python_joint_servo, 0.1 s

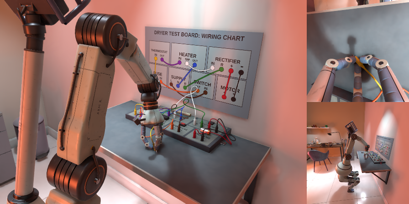R joints -15 -2 121 -20 64 -36, 329 13 17, -17 -30 -94, 44 83 -35, 11, tips 0 -14 145, 12 7 146, -11 6 146. Torso joints 19. Base. Camera -260 -480 505, 71 61 -36, 65 -76 1
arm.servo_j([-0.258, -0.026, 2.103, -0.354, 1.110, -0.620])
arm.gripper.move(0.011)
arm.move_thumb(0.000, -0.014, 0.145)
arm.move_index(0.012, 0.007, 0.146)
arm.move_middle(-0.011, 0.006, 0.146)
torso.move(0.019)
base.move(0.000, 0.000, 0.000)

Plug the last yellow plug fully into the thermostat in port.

arm.servo_j([-0.258, -0.042, 2.094, -0.349, 1.133, -0.629])
arm.gripper.move(0.000)
arm.move_thumb(0.000, -0.009, 0.143)
arm.move_index(0.002, 0.001, 0.141)
arm.move_middle(-0.001, 0.001, 0.141)
